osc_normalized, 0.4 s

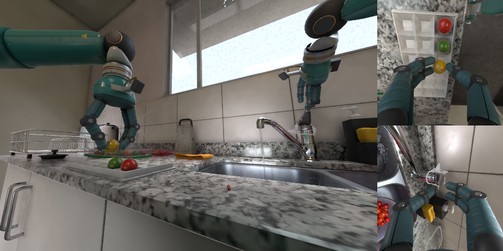R 717 -111 373, 82 0 -57, 57 -1 82, 21, tips 0 -20 145, 12 19 147, -12 19 147. L 328 324 232, 1 -1 -100, -100 2 -1, 21, tips 0 20 145, 12 -17 146, -12 -19 146. Base. Head 29 -9. Camera 165 42 227, 86 48 15, 49 -87 0

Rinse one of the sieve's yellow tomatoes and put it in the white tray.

[0.000, 0.000, 0.000, 0.000, 0.000, 0.000, 0.65, 0.000, 0.000, 0.000, 0.000, 0.000, 0.000, 0.000, 0.000, 0.000, -0.031, 0.026, -0.017, 0.005, 0.001, -0.002, 0.90, 0.000, 0.008, 0.004, 0.000, -0.006, 0.004, 0.000, -0.006, 0.002, 0.000, 0.000, 0.000, 0.000, 0.000]
